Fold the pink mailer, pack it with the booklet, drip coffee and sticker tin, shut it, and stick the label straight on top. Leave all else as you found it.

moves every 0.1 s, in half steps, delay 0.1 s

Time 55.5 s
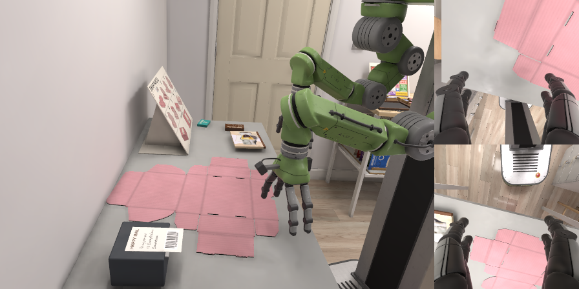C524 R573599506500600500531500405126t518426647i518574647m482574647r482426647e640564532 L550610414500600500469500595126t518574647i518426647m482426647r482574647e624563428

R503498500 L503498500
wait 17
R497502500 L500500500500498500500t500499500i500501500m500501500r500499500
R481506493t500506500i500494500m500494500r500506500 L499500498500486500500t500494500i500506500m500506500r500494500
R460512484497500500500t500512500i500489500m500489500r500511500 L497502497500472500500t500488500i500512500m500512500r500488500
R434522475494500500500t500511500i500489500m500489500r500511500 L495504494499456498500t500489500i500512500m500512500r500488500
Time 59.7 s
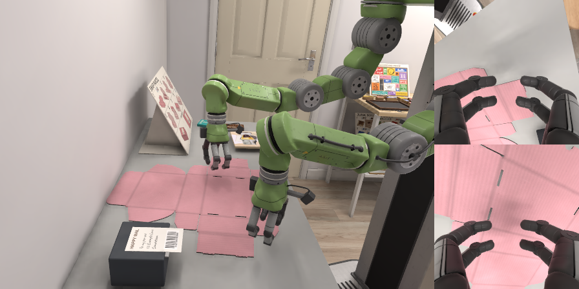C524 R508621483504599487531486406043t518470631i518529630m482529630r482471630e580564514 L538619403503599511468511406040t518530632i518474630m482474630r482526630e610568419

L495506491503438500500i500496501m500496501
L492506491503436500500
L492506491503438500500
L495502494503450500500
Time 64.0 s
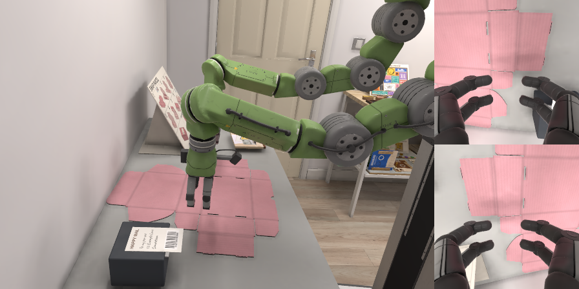C524 R504609509499599486495486401043t518470631i518530631m482530631r482470631e582553512 L499609422500599514495514401044t518530631i518470631m482470631r482530631e576561411

hold
hold
hold
hold
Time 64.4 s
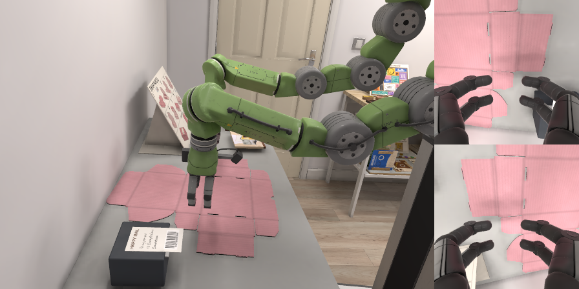C524 R503610509499599486495486401043t518470631i518530631m482530631r482470631e581553512 L499610421501599514495514401044t518530631i518470631m482470631r482530631e575560411

hold
L504496502
L503498500
R494514500 L496514501
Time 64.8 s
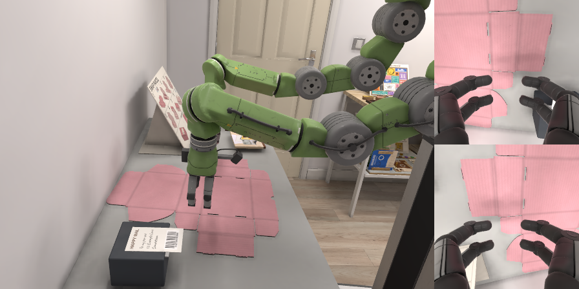C524 R504609509499599486495486401043t518470631i518530631m482530631r482470631e581553512 L499609422500599514495514401044t518530631i518470631m482470631r482530631e576560411

R483538496 L484538503
R471566493 L474568506
R464588494 L465590509
R472588495 L472588508
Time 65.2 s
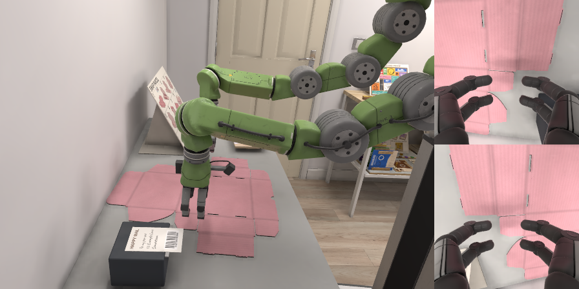C524 R498623508500599486495486401043t518470631i518530631m482530631r482470631e574552512 L494623423502599513495514401044t518530631i518470631m482470631r482530631e570558411

R488568495 L487568506
R500544494 L502544506
R507524496 L510524505
R509508495 L511510507
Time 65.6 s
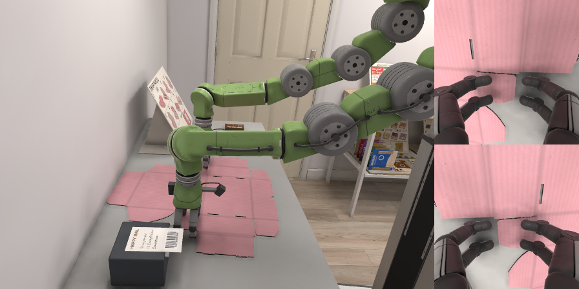C524 R496634507500599486495486401043t518470631i518530631m482530631r482470631e571551512 L492634424501599514495514401044t518530631i518470631m482470631r482530631e568556412

R511502491 L509502508
R519500492 L520500504
R533502496 L533500501
R541500499 L541500499
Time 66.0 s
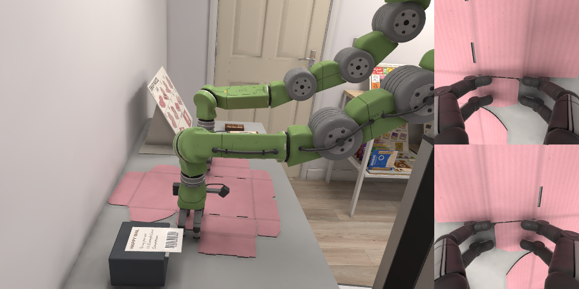C524 R499635506499599486495486401043t518471631i518530631m482530631r482470630e576556511 L496635425500599513495513401044t518530630i518470631m482470631r482530631e572561412

R544500499t500499500 L544500499
R543500501 L541500499
R540500500 L538500499
R538500499 L538500499
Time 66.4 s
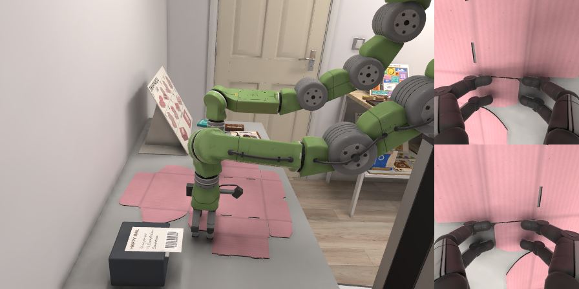C524 R508635506499599486495486401044t518470630i518530631m482530631r482470631e585563510 L504635425500599514495513401044t518530630i518470631m482470631r482530631e581568412

R537500497 L538500499
R538500499 L538500499
R538500499 L538500499
R538500499 L538500499
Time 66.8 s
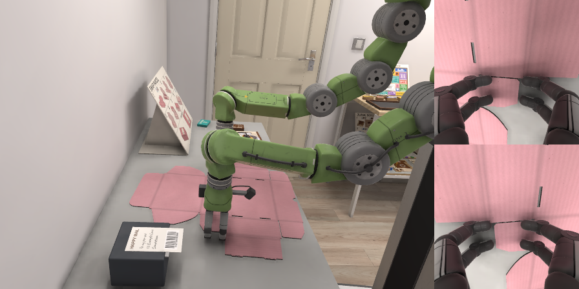C524 R515635505499599486495486401044t518470630i518530631m482530631r482470630e593567510 L512635424500599514495514401044t518530630i518470631m482470631r482530631e589573412

R538500499 L538500499
R538500499 L538500499
R538500499 L537500497
R523496502 L523494496
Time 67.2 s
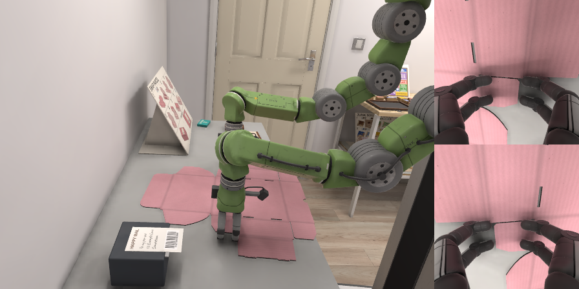C524 R523635505499599486495486401044t518470630i518530631m482530631r482470630e601570510 L520635424500599514495513401044t518530630i518470631m482470631r482530631e597577411

R502488509 L502488493
R492472509 L494472492
R495456504 L495456497
R500462500 L499462498
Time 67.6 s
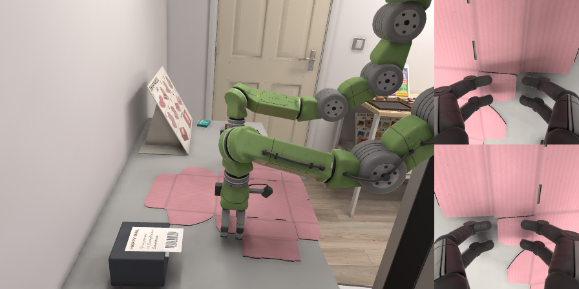C524 R523629506499599486495486401044t518470630i518530631m482530631r482470631e601569510 L519629423500599514495514401044t518530630i518470631m482470631r482530631e596576411

hold
R504496499 L504496502
hold
hold
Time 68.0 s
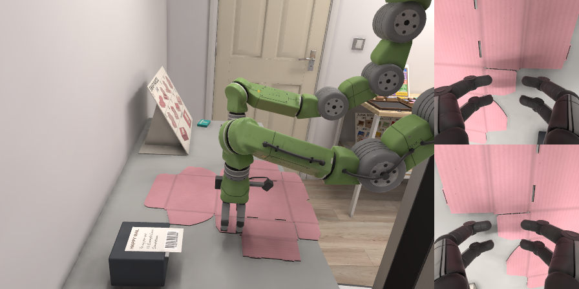C524 R523627506499599486495486401044t518470630i518530631m482530631r482470631e601568510 L520627423500599514495514401044t518530630i518470631m482470631r482530631e596575411

hold
L502498499
L502498499
L502500499
L502500499
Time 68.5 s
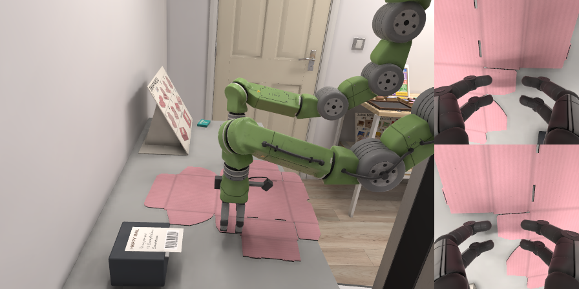C524 R523627506499599486495486401044t518470630i518530631m482530631r482470631e601568510 L519627423501599514495514401044t518530630i518470631m482470631r482530631e596575411

hold
hold
R510502484503500500500 L521498509497512503500
R523504465506500500500 L542496519494528508500
R537506442508500501500 L566494531488548513500
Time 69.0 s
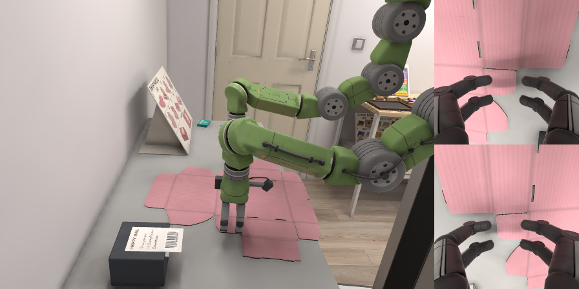C524 R524628504500599488495488401044t518470630i518530631m482530631r482470631e603569508 L522627424500599512489512401044t518530630i518470631m482470631r482530631e600577412

R546508424510500499500 L585492541483560517500
R549512416511500501500 L593492544483566517500
R548514417511498501500 L594494543483568517500
R538512433510498499500 L593496544482570518500
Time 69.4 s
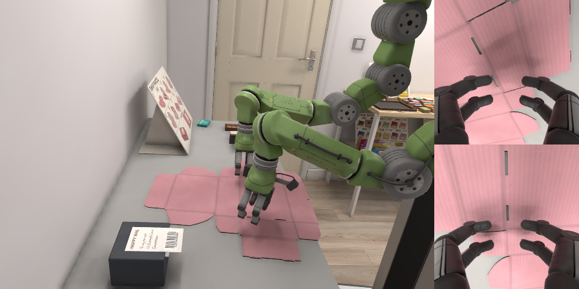C524 R534630487499600496495496400044t518470630i518530631m482530631r482470631e611573502 L540626432490599503446497416044t518530630i518470631m482470631r482530631e622582412

R526508454 L593496544483570517500
R515516477502500499500 L593496544483568517500
R505526493 L593496544484568519500
R500526500 L594496543483568517500
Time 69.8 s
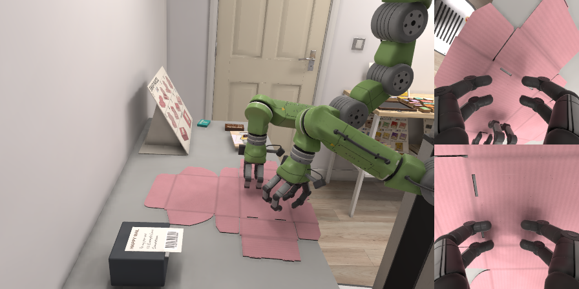C524 R538634479500600500496500400044t518470630i518530631m482530631r482470631e612574500 L559624441475597498414477455044t518530630i518470631m482470631r482530631e642582403

R500520500 L589496540485566516500
R503522500 L571496531488552513500
R501526502t500501501m500501501 L549498524492538509500
R503528503i500502502 L523502512497520503500
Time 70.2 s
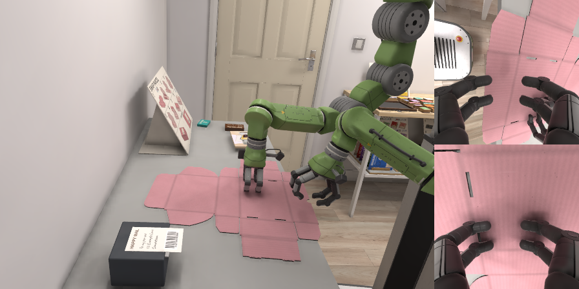C524 R538635479499600500496500400044t518469629i518529629m482529629r482470629e612574500 L577623448463593500407463499044t518530630i518470631m482470631r482530631e649579390

Rm500502502r500500502
Rt500502502i500502503 L496502501
Rm500503503r500500503
Rt500502503i500503504 L496500501500500500500
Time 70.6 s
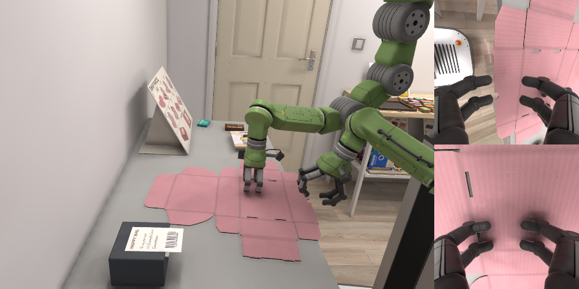C524 R538635479499600500496500400044t518469629i518529629m482529629r482470629e612574500 L579623449463593502407463504044t518530630i518470631m482470631r482530631e649579389

hold
Rt500502503m500503503r500499503 L496516501501500504500
Ri500503504r500499503 L493542501500500513500
Rt500502503m500503503 L493558501500500518500
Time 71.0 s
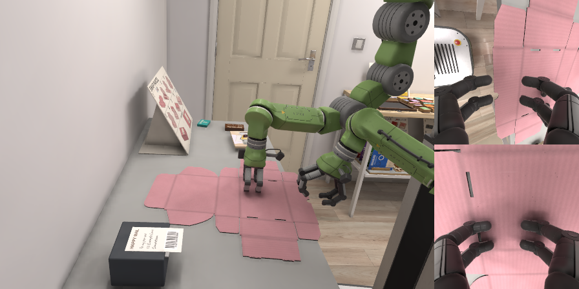C524 R538635479499600500496500400044t518470630i518529630m482529630r482471630e612574500 L579625449460592502409460504044t518530630i518470631m482470631r482530631e650579387

L490564501501500517500
Ri500504504r500498503 L484550500502500512500
Rm500504503 L477524501
L474506501
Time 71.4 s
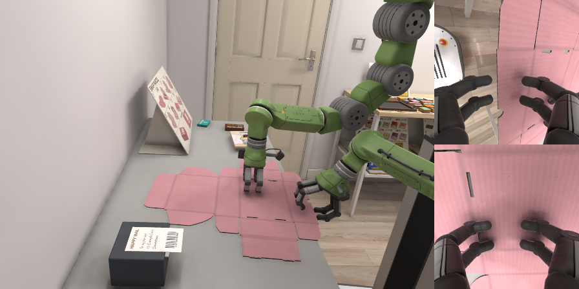C524 R538635479499600500496500400043t518470631i518529630m482529630r482471630e612574500 L576637449450587502413450504044t518530630i518470631m482470631r482530631e650580385

L474500501500500500500
L480492501
Rr500497503 L487482500
Ri500505504 L492474499
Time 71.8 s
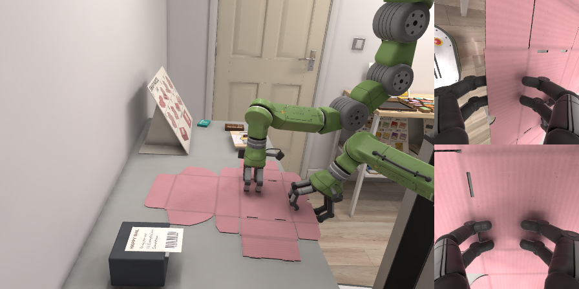C524 R538635479499600500496500400043t518470631i518529630m482529631r482471630e612574500 L572635450450587502413450504044t518530630i518470631m482470631r482530631e650580387

L492470499
Rm500505503 L484466500500500497500
Rr500496503 L477462501501500492500i500502499m500502499
L467460502500500484500
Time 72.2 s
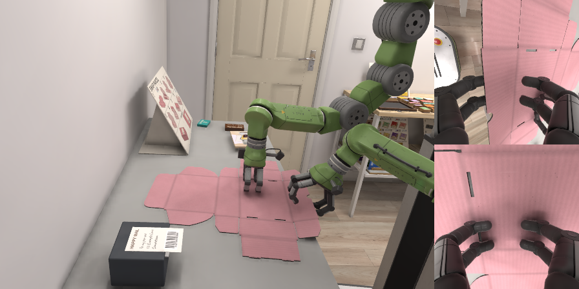C524 R538635479499600500496500400043t519471631i518530630m482529631r482471631e612574500 L571629449451587502413451504047t518530630i518468632m482467632r482530631e650580390

L457462502499500480500i500504499m500504499
Rt500500502i500505504m500505502 L447468506498500476500i500504498m500505498
L439478505498500473500i500505498
Rr500495502 L433488505499498474500i500505498m500506498
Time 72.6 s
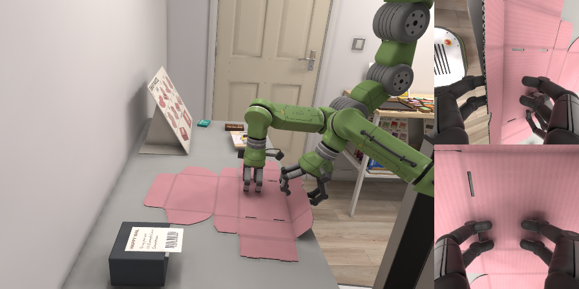C524 R538635479499600500495500400043t519471631i518530630m482530631r482471631e612574500 L563622450465594502406465505046t518530631i518468631m482468631r482530631e640581404

L434500503499498477500i500505499
Ri500506504 L439512502499500480500m500505499
L444522503499500483500m500505499
Rt500499502 L452528502500500487500m500505499
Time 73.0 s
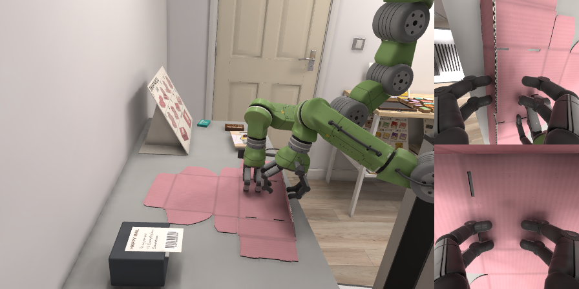C524 R538635479499600499496499400043t519471631i518530630m482530631r482471630e612574500 L551623451481598501402481505044t518530631i518470630m482469630r482530631e626581413

L459532501501500492500
Rm500506502 L469532500
Rt499499502r500495503 L476534500
Rm500505502 L479534500i500505502m500507502
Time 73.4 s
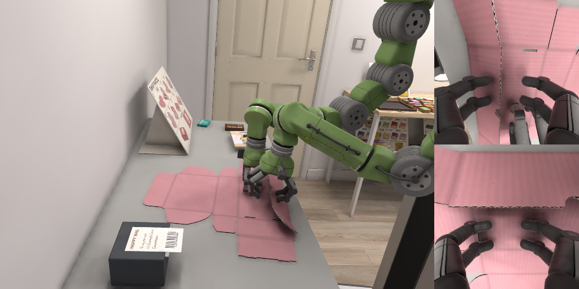C524 R537635479498600500496499400043t519471631i518530630m482531631r482470631e611574500 L546627451487599502401487505046t518530631i518469628m482468628r482530631e620580416

L482530500
Rt500499502 L489520499i500507504m500509504
Ri500507504m500503502r500496502 L499500498497498503500i500507505
L514484498m500509504
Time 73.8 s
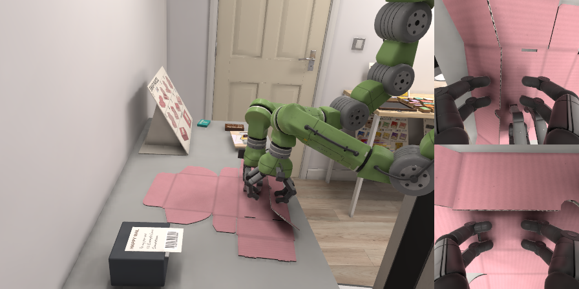C524 R538635479498600499496499400043t518471631i518530631m482532631r482469631e611574500 L546627451487599502401487505045t518530631i518469629m482469629r482530631e620580416

Rm500502502 L533472498
Rt500498502 L551472498
R505530503m500501502 L561480498i500498499
Rr500497503 L562486499i500496499m500501499
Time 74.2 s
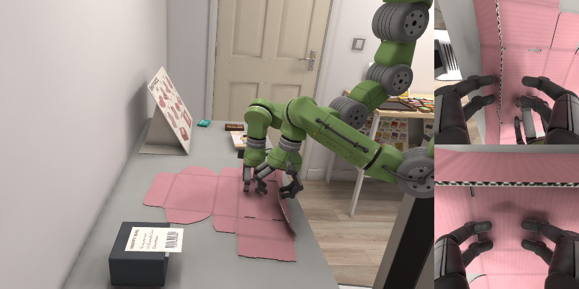C524 R538635479499600499496499400043t518470631i518530630m482532631r482469630e612574500 L554621450486599501401486504040t518530631i518474632m482475632r482530631e628580412

Rt501498502 L554486499m500499499
Rm500501502 L539486490502496499500t500502501i500494501m500493500r500503501
Ri500508504 L523488475502488499500t500506506i500490508m500486508r500509508
Rm500500502 L515482456503476500500t500511514i500489514m500486514r500510514
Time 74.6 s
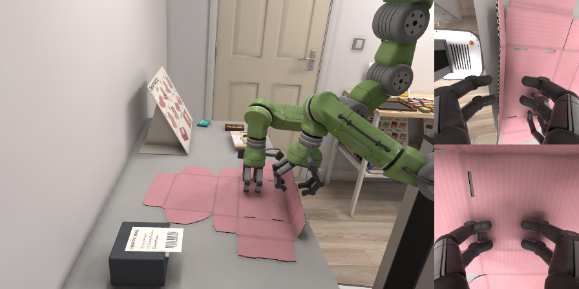C524 R538635479499600499496499400043t519470631i518529630m482531631r482469630e612574500 L565618449485599501401485502046t518531631i518469632m482472632r482531632e636579407

Rr500498503 L515474435504466502500t500514514i500485513m500482513r500515513
Rt500498502 L514474430505464503500t500517509i500484508m500483507r500516508
L511480446504472502500
Rm500499501 L507488468502482499500
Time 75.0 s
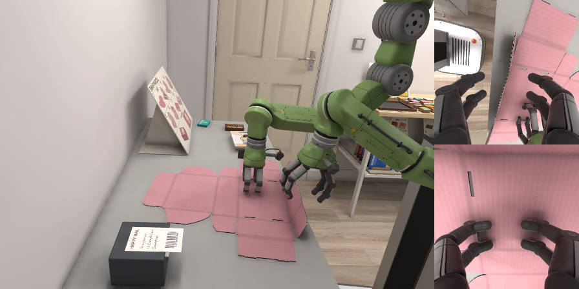C524 R538635479499600499496499400043t519470631i518529630m482531631r482469630e612574500 L569612435483598502404483478084t518549647i518450647m482450646r482550646e645578404

Ri500509504r500499503 L501496486
Lt500501500
hold
Rt499498502
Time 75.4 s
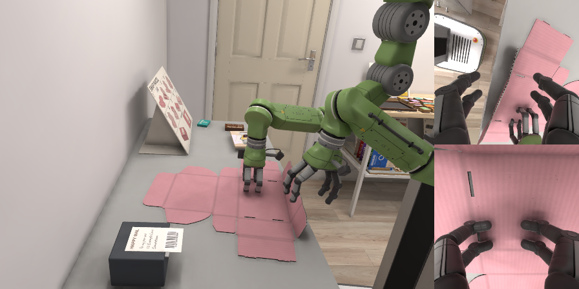C524 R538635479499600499496499400043t519470631i518529630m482531631r482469630e612574500 L570611432483599501405484473091t518554647i518446647m482447646r482554647e645577404

Rm500498501r500500503
Ri500510504 L496502501
L491502502
Rt500498502 L491504502
hold
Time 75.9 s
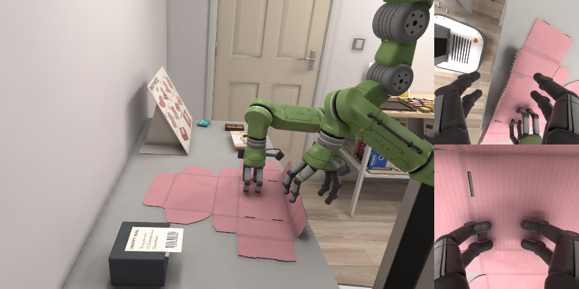C524 R538635479499600499496499400043t518470631i518530630m482531631r482469631e612574500 L569611433483599501405484473092t518554647i518446647m482447646r482554647e645578404

Rm500497501r500500503
Ri500510504
Rr500501503
L494500487501496502500
L490498464503488500500
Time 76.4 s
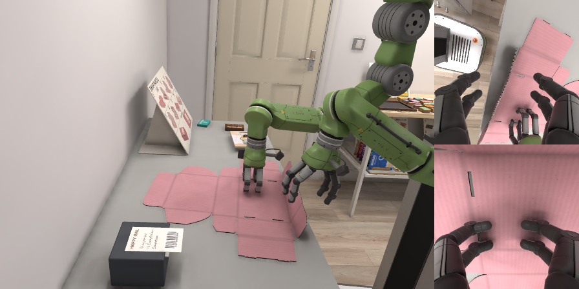C524 R538635479499600499496499400043t518470631i518530630m482530631r482469631e612574500 L569611432483598501405483472092t518554647i518446647m482447646r482554647e645578404

Rt501498502i500510504 L487496435504478499500
L482496408506470500500
Rt501497502i500510504r500501502 L479512408506470500500
Rt500497502m500498500 L477540430502478499500
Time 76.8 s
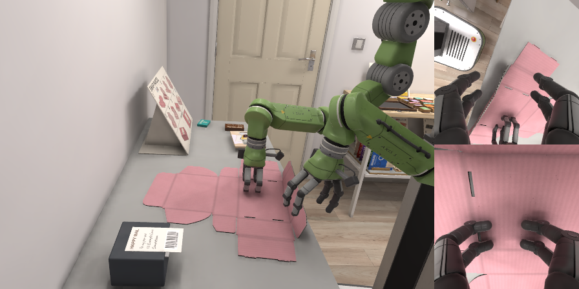C524 R538635479498600500496499400044t519470631i518530630m482530631r482469631e612574500 L565611415482598503413485454092t518554647i518446647m482446646r482554647e647578408

L478558459500486500500
Rm500499500 L483562483
Ri500510504 L476550494
L461532494
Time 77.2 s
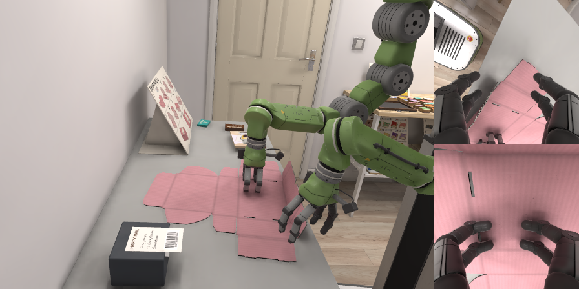C524 R538635479499600500496500400044t519470630i518530630m482529630r482470630e612574500 L561623409482598502415486448092t518554647i518446647m482446646r482554647e646581409

L453516491500492500500
Ri500510505m500500501 L455508494503480500500
L462504498506464500500
Rm500501501 L468504506510448499500
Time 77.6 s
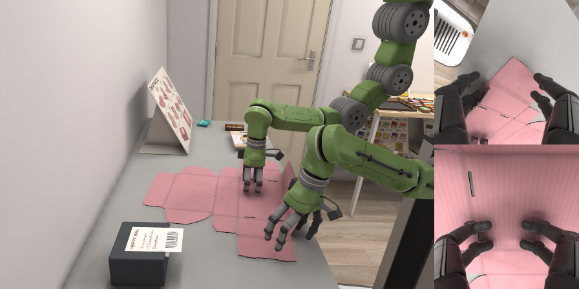C524 R538635479499600500496500400044t519470630i518530630m482529630r482470630e612574500 L553625408482598501424487436092t518554647i518446647m482445646r482554647e638582409

Rt499496502 L477506517512438498500
L488508529510434497500
Rr500501503 L494506539509434492500
L498502547508436488500
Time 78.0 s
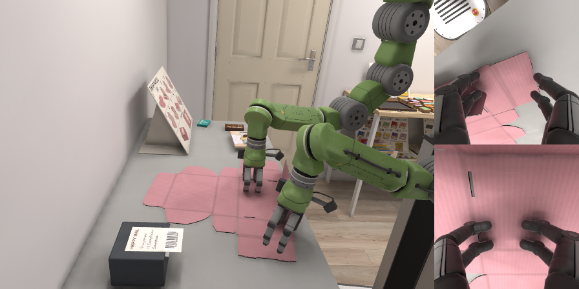C524 R538635479499600500496500400044t518470630i518530630m482529630r482470630e612574500 L550626413485599501462495408092t518554647i518446647m482446646r482554647e634583409

Rm500502501 L495500549507448486500
L483500548504462483500
Rt500497503 L482502550501476483500i500498499
L489502552501488486500
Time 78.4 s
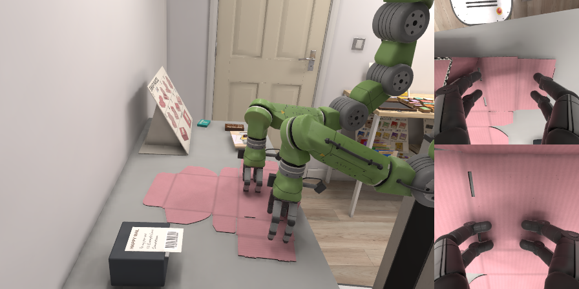C524 R538635479499600500496500400044t518470630i518530630m482529630r482470630e612574500 L549626424496600500492499400090t518554647i518448647m482447646r482554647e624582411

Ri500510506 L502502546501498492500i500497499
Rt501497503 L513502534
L519502523
Rm500502502 L519502513
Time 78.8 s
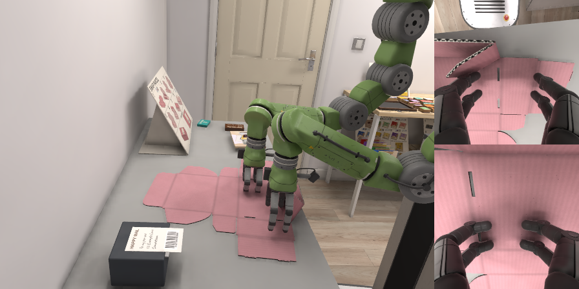C524 R537635479499600500496500400044t519470631i518531630m482529630r482470631e612574500 L551626432499600500493500400091t518554647i518447647m482447646r482554647e623582412

L512502508i500498500
Rm500503501 L507502505
L494498500
L478490495
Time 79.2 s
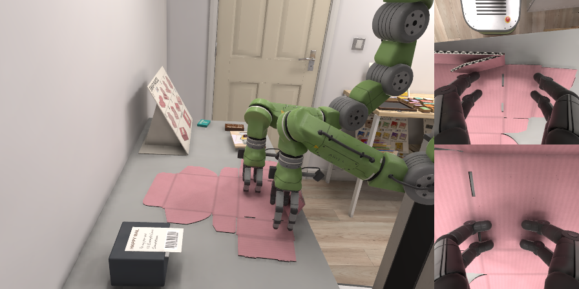C524 R537635479499600500496499400044t519470631i518531630m482530631r482470631e612574500 L553626433499600500493500400092t518554647i518446647m482447646r482554647e625582412

Rt500497502 L460476487t500494500i500505500m500506500r500495500
L450462475t500489498i500511499m500512498r500490499
Ri500509505r500500502 L450452463t500489497i500512497m500512495r500489497
L461444460t500493496i500512491m500513489r500488491
